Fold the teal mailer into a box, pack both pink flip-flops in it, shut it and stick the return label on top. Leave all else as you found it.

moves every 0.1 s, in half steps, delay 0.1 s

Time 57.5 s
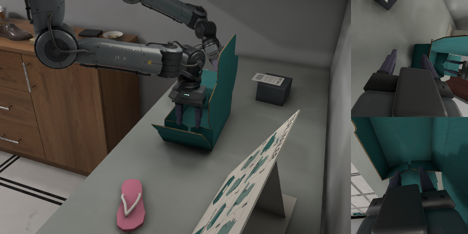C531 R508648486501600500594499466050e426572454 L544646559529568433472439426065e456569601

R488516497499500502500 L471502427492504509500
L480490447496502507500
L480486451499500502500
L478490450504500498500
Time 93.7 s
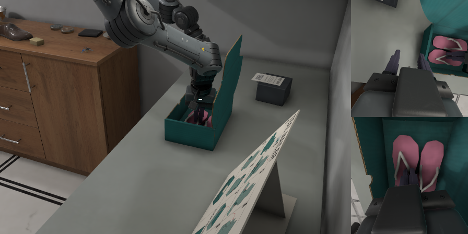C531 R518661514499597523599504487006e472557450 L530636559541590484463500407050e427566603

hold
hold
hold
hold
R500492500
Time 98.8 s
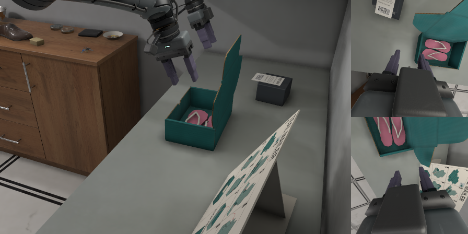C531 R509605474535594499589466468050e441526408 L530609559541590484463500407050e427539603

R563496484e491530539
R548500477501502503500e490526533
R534504478501504503500e492520530
R522504483501504503500e493516524
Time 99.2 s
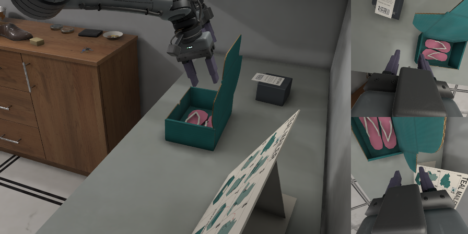C531 R520605470533594499589468466050e438531415 L530609559541590484463500407050e427539603

R512502488501502503500e495510516
R506500494
hold
hold
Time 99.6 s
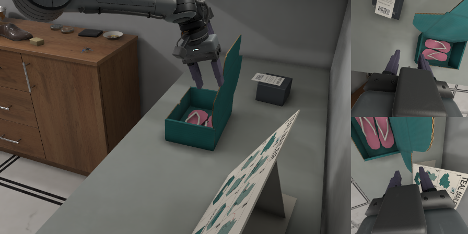C531 R522605469532595499589469466050e438533417 L530609559541590484463500407050e427539603

R500500500
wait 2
L506500494503510499500
L517500480508528498500e526506499
L529500466514548496500e546510497
L536500454519568495500e567512497
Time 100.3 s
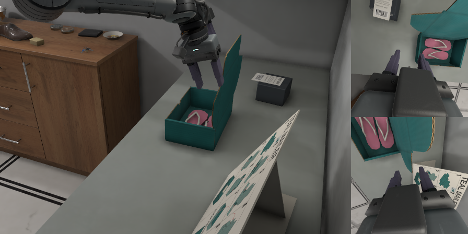C531 R522605469532595499589469466050e438532417 L532609556540590482450505413050e433540603

L544496454526584492500e582510499
L549492457529594489500e592506498
L548492466530596488500e593502499
L545490478530594488500e591496500
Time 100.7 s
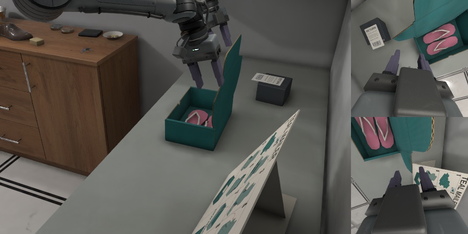C531 R522605469532595499589469466050e438533417 L542608546532592477410523464050e452541603

L539488488529586489500e583490498
L534486497525570494500e569488497
L524490503516550496500e550490497
L514494504511528497500e528494500
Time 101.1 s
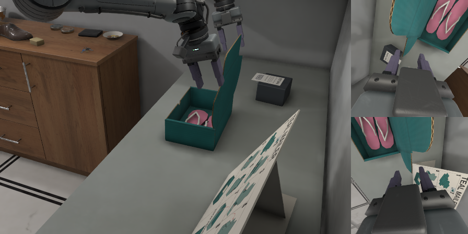C531 R522605469532595499589469466050e438532417 L550606544525594478408531526050e467539603

L503498502505512499500
L500500500500502500500
L500500500
hold
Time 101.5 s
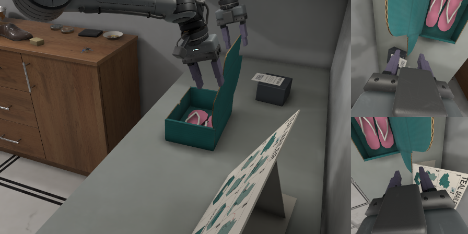C531 R522605469532595499589469466050e438532417 L551605544524595479411530535050e469539603

hold
R505500499 L504500498
R509500496 L508500498
R512500495502500501500 L511498497
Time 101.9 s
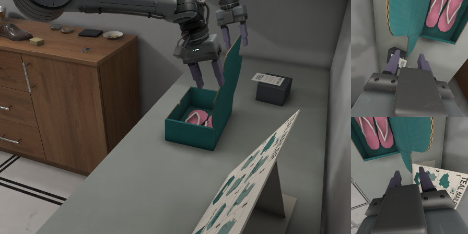C531 R523605468532595499589469466050e439533417 L552605544524595479411530534050e470539602

R512500495 L509498496499498502500
R514500496 L509500496
R511504497499498502500 L508504498502498501500
R503528502500498504500 L501528498502500504500
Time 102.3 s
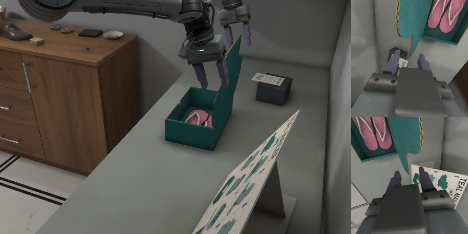C531 R525606467531595499589470466050e440533419 L554606543524595480411530533050e471539601

R496554507503500506470 L492554498503500506470
R488566512504500509500 L483566497502500508500
R483560513504500509460 L478562501502500508460
R482536510503500506460 L482536503503500506460
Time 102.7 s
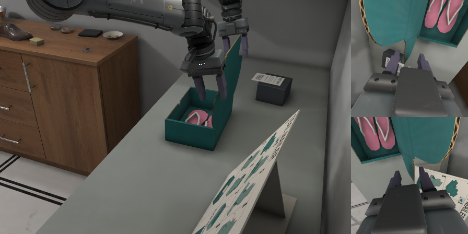C531 R524618469525597502591477465050e443534422 L551618543518597481409524534040e473539599

R484514507501500503460 L486512504502500504460
R486504504501500503460 L481510505
R486502504 L478514506502500504500
hold
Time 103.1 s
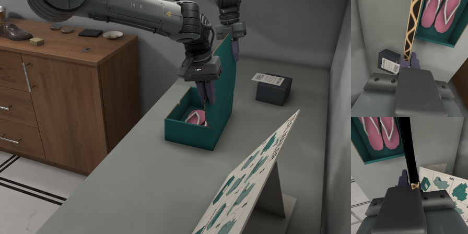C531 R521620471523597503591479465009e442535423 L549619544516597482409522534004e472539600

R496500500500504500500 L493512500501496503500
R492502502505526499500 L488514500496474502500
R482504508511552497500 L478516501491448504500
R475504515515570495500 L469518501485428505500
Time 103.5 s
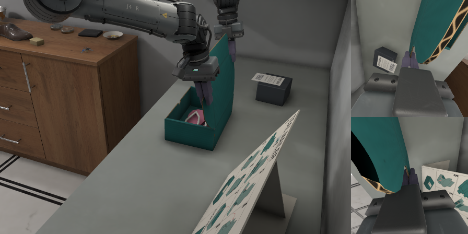C531 R520621472524597502586480452006e440535423 L547619545517597482404520522002e470539599

R477506519516582493500 L467518497484416504500e421518481
R481504524517588494500 L467518490483412506500
R485504529517590494500 L467516485482410508500
R493504531517590494500 L470516480482410508500
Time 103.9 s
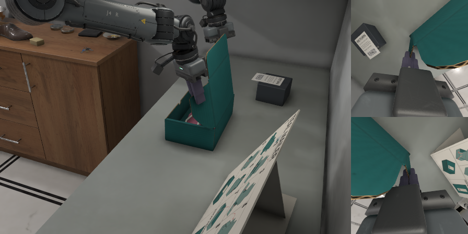C531 R514622477529596497533487406006e428540431 L540621543525595483414514452002e451544594

R497502533517590494500 L472514477482410508500
R500502532516584493500 L477514475483416506500
R501504531514574492500 L479514476482424503500
R495508525509552484500 L479520485483448493500
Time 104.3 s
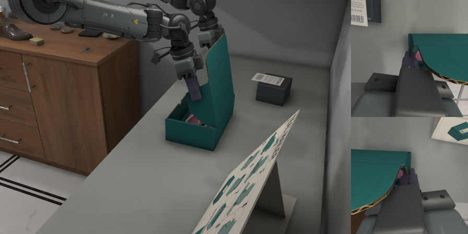C531 R514623484532594489471498404006e427543440 L535621538531594488459502409002e441544586

R486516520500528477500 L476526497483472481500
R473528519493512465500 L470538508483488467500
R467536517486502457500e518502513 L467546513483496458500
R467538513483498458500e511508537 L468546516485500459500
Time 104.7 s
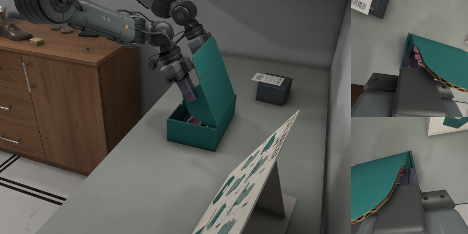C531 R509629487554582478458503409006e431543442 L529627539555581479470496405002e428542590

R476532509485496463500e502508552 L474540513490500466514
R488516505492496479500 L486524508495500481500
hold
L502504501
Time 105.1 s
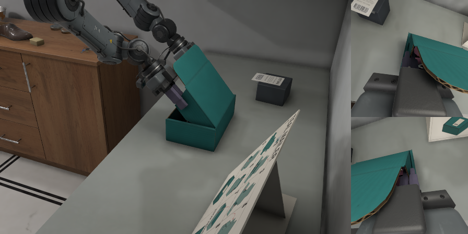C531 R506633488567570474461504408006e431544449 L526632541568568474468496405006e425541591

hold
R500500500498500499500
L496494502
L472470512502502501500
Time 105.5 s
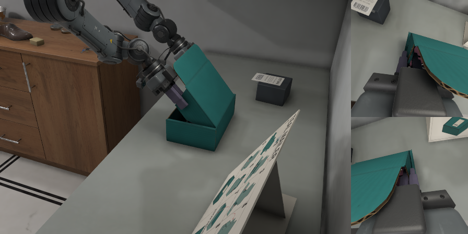C531 R506633488567570474461503408006e431544449 L525632541568569475469496405016e425541591

L451442524505504499500
L469426540512514495500
L511418544518526492500
L548418528527536493500
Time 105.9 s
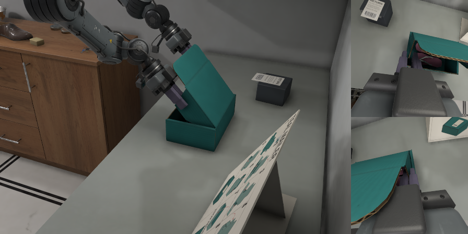C531 R506633488567570474461503408006e431544449 L521617548567569474459506409016e417535604

L558428500533542496540
L548434470536548494540
L527438453539554488540
L507448441540558487540
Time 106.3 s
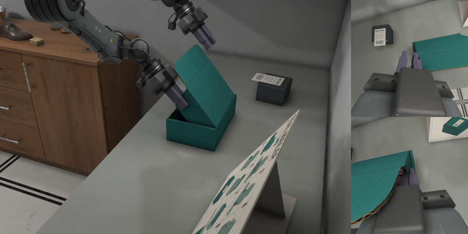C531 R506633488567570474461503408006e431544449 L530602544561573470431531435016e429535614

L492458430539558486540
L477476417535556484540
L463490406532556484532
L456496402532554484500
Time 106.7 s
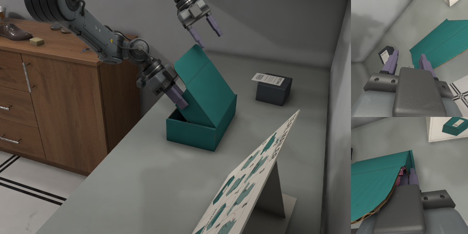C531 R506633488567570474461503408006e431544449 L526596526556576465417552481072e439537614

R500500500501500498510 L455500404529550487500
L449506405524540498500
R496496502 L449510414518528508500
R473470510499498502500 L466508447509514508500
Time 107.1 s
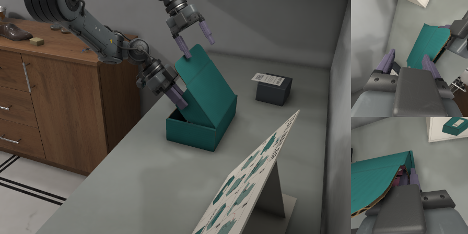C531 R506632488567570474461503408016e431544449 L515597506547581464418555516075e447541604

R451450515502498504504
R450474510524496498500
R460510497546494492500 L500502500
R465526489554492490500e466474408
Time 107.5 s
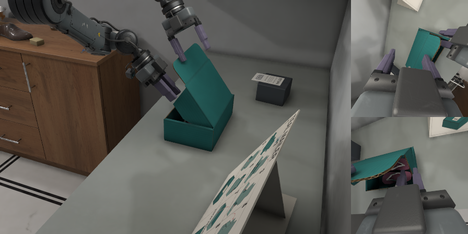C531 R496628490569572488464520409020e423542437 L513597504545582464418554519075e447542602

R465528493559492491500e474472418
R465526496561492492500e478474436
R470526496558492492500e485480459
R498538508541494494500e504500500
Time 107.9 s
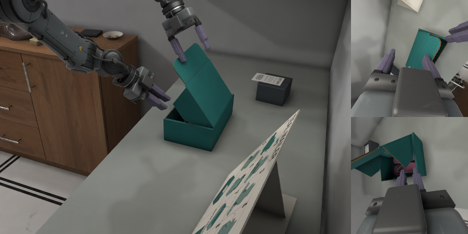C531 R489633489573564522471559424020e418537423 L513597503545582464418554518075e447542602

R527546518520498498500e522516534
R527530518
R510510503
R499500495500500500500
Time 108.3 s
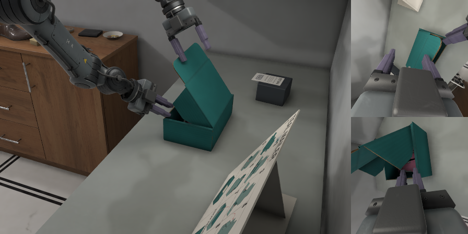C531 R493640492574561528473565429020e421539428 L513597504545582464418554518075e447542602

hold
R500500500
R502502501
R510506503500502500500 L500498500500502500500
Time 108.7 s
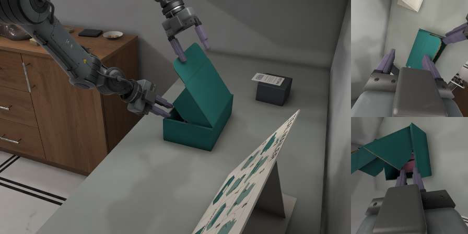C531 R493640491574561528473566430020e421539428 L513597503545582464418554518075e447542602

R515512502500504500500 L499496497500504500500
R511516502500504500500 L500496496500504500500
R502518501 L498498496502504501500
R497522501 L482512503501502503500
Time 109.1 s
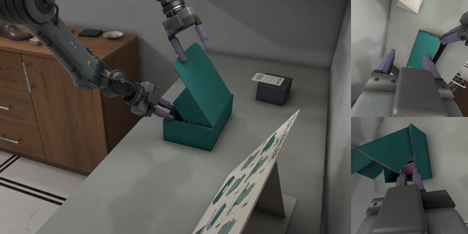C531 R495642492575561527472566430019e422540432 L513597503544582463418553521075e447542602

R495526501 L467528513500502504500
L462540517501502505500
L468546516502500504500
L475554511
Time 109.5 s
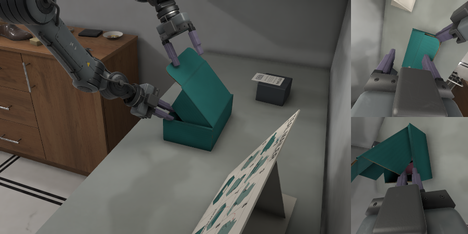C531 R495643492576560527472567431017e422541434 L507604505541583463417551522074e444541604

L484562507
L499562502
L507554500e500506477
L502516501
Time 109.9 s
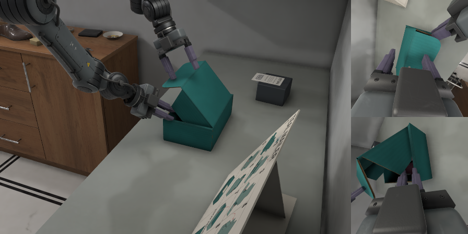C531 R495643492576559527472567431017e422541434 L506616505541583463417551522074e444542601

R496518500 L490480506
R496506500 L490464506
R494490499 L495464504
R473478491 L499476502
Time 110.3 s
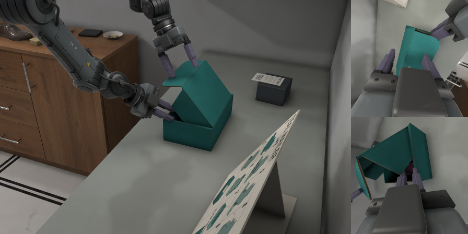C531 R495643492575560527472566430020e422541433 L505611506541584464417551522075e443541603

R462472482496500502480 L499490502
R496494467480494511500e511484462
R543514463464488518500e547490475
R559518474472492512500e546500497 L505500499
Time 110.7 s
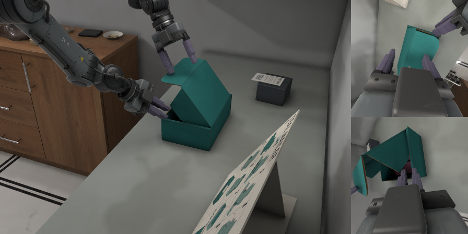C531 R493640487570567522470556423009e420538426 L504609506541584464417550522075e442541604

R537518496
R513514505
hold
hold
